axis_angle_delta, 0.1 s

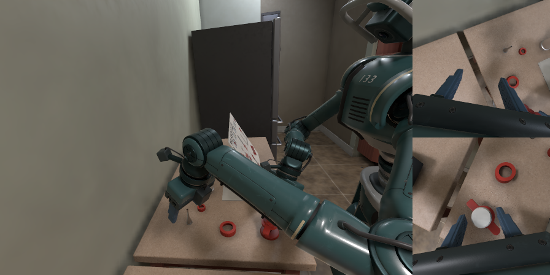R 340 204 91, 30 38 -87, 79 -61 1, 58. L 522 396 214, 41 -13 -90, -31 -95 0, 70. Base. Camera 274 727 555, 42 -83 -36, -91 -41 -10

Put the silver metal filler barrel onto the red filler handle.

right position: 0.0 -0.8 1.5; rotation: 0.63 -0.13 0.77 4.6; gripper: 5.5
left position: 1.8 -2.7 -0.7; rotation: -0.05 0.13 -0.99 3.5
base: 0.0 0.0 0.0
